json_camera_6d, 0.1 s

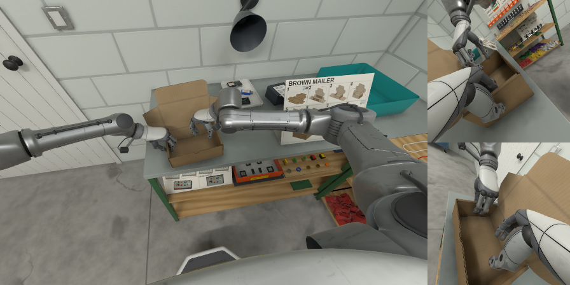R -50 -36 738, 0 62 78, -88 -37 29, 46, tips 13 20 134, 25 81 136, 7 82 135, -11 44 71. L -204 30 763, 18 55 82, -95 30 1, 4, tips 17 -41 132, 24 -62 134, 7 -61 134, -11 -47 61. Base. Head -13 51. Camera 1441, 0 -63 -78
{"right": {"position": [-0.050, -0.036, 0.738], "rotation": [-0.475, 0.691, -0.545, -0.880, -0.372, 0.295], "gripper": 0.046, "thumb": [0.013, 0.020, 0.134], "index": [0.025, 0.081, 0.136], "middle": [0.007, 0.082, 0.135], "ring": [-0.011, 0.044, 0.071]}, "left": {"position": [-0.204, 0.030, 0.763], "rotation": [0.240, 0.782, -0.575, -0.953, 0.301, 0.012], "gripper": 0.004, "thumb": [0.017, -0.041, 0.132], "index": [0.024, -0.062, 0.134], "middle": [0.007, -0.061, 0.134], "ring": [-0.011, -0.047, 0.061]}, "base": [0.000, 0.000, 0.000], "head": [-0.228, 0.890]}

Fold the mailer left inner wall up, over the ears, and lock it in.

{"right": {"position": [-0.047, -0.037, 0.735], "rotation": [-0.479, 0.689, -0.544, -0.878, -0.374, 0.298], "gripper": 0.046, "thumb": [0.014, 0.020, 0.134], "index": [0.026, 0.081, 0.136], "middle": [0.007, 0.081, 0.135], "ring": [-0.011, 0.044, 0.072]}, "left": {"position": [-0.206, 0.029, 0.765], "rotation": [0.245, 0.779, -0.577, -0.952, 0.307, 0.011], "gripper": 0.000, "thumb": [0.020, -0.066, 0.121], "index": [0.023, -0.051, 0.130], "middle": [0.006, -0.052, 0.129], "ring": [-0.011, -0.047, 0.060]}, "base": [0.000, 0.000, 0.000], "head": [-0.228, 0.890]}
